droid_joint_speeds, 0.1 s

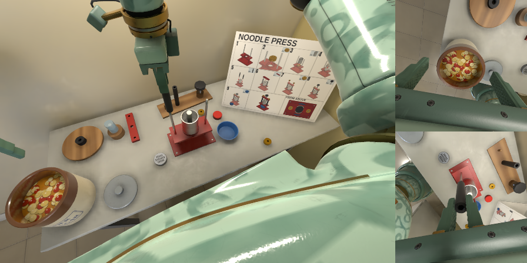R joints 106 27 -84 109 -119 119 -29, 409 -77 323, -1 0 -100, 95 -32 -1, 18. L joints 58 61 -39 115 139 -147 103, 422 344 253, 0 1 -100, 0 -100 -1, 110. Torso joints 345. Base. Head -26 60. Camera 124 -28 584, 45 -22 -87, -43 -90 0

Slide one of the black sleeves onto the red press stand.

[-0.09, -0.05, 0.00, 0.01, -0.08, -0.02, 0.06, 1.00, -0.04, 0.00, 0.04, -0.01, -0.02, 0.01, -0.03, 0.00, 0.003, 0.000, 0.000, 0.00, 0.00, 0.00]
